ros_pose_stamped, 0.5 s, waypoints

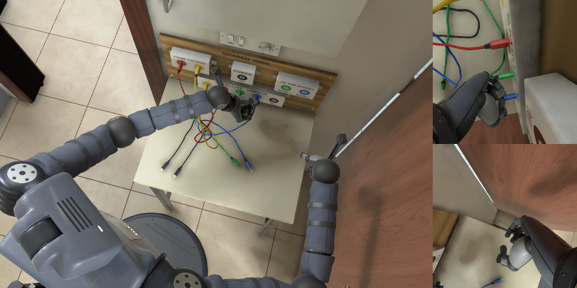R 610 -320 135, 22 66 -72, 26 -75 -61, 11, tips 18 29 106, 18 65 108, 6 44 74, -10 41 66, -22 40 59. L 707 -81 89, 68 -64 -34, 24 -24 94, 0, tips 10 -38 103, 19 -57 107, 6 -45 64, -10 -43 57, -22 -41 52. Base. Camera 149 -267 1368, 26 17 -95, 54 -84 0
right_pose: {position: {x: 0.6104, y: -0.3195, z: 0.1352}, orientation: {x: -0.924, y: -0.083, z: -0.150, w: 0.342}}
right_gripper: {position: 0.0107}
right_thumb: {thumb_x: 0.0177, thumb_y: 0.0289, thumb_z: 0.1064}
right_index: {index_x: 0.0176, index_y: 0.0654, index_z: 0.1076}
right_middle: {middle_x: 0.0060, middle_y: 0.0439, middle_z: 0.0741}
right_ring: {ring_x: -0.0103, ring_y: 0.0406, ring_z: 0.0659}
right_little: {little_x: -0.0216, little_y: 0.0395, little_z: 0.0591}
left_pose: {position: {x: 0.7069, y: -0.0808, z: 0.0887}, orientation: {x: 0.753, y: 0.321, z: 0.230, w: 0.526}}
left_gripper: {position: 0.0000}
left_thumb: {thumb_x: 0.0100, thumb_y: -0.0379, thumb_z: 0.1033}
left_index: {index_x: 0.0185, index_y: -0.0566, index_z: 0.1075}
left_middle: {middle_x: 0.0060, middle_y: -0.0450, middle_z: 0.0644}
left_ring: {ring_x: -0.0101, ring_y: -0.0427, ring_z: 0.0571}
left_little: {little_x: -0.0218, little_y: -0.0414, little_z: 0.0519}
base: {forward: 0.0000, left: 0.0000, turn_left: 0.000}

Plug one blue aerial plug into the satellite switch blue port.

right_pose: {position: {x: 0.6125, y: -0.3207, z: 0.1350}, orientation: {x: -0.924, y: -0.083, z: -0.149, w: 0.342}}
right_gripper: {position: 0.0112}
right_thumb: {thumb_x: 0.0184, thumb_y: 0.0284, thumb_z: 0.1068}
right_index: {index_x: 0.0175, index_y: 0.0658, index_z: 0.1075}
right_middle: {middle_x: 0.0059, middle_y: 0.0439, middle_z: 0.0741}
right_ring: {ring_x: -0.0104, ring_y: 0.0406, ring_z: 0.0656}
right_little: {little_x: -0.0214, little_y: 0.0395, little_z: 0.0591}
left_pose: {position: {x: 0.7043, y: -0.0796, z: 0.0888}, orientation: {x: 0.754, y: 0.320, z: 0.230, w: 0.526}}
left_gripper: {position: 0.0107}
left_thumb: {thumb_x: 0.0174, thumb_y: -0.0282, thumb_z: 0.1066}
left_index: {index_x: 0.0177, index_y: -0.0655, index_z: 0.1078}
left_middle: {middle_x: 0.0061, middle_y: -0.0440, middle_z: 0.0707}
left_ring: {ring_x: -0.0101, ring_y: -0.0406, ring_z: 0.0657}
left_little: {little_x: -0.0211, little_y: -0.0393, little_z: 0.0597}
base: {forward: -0.0002, left: 0.0000, turn_left: 0.000}
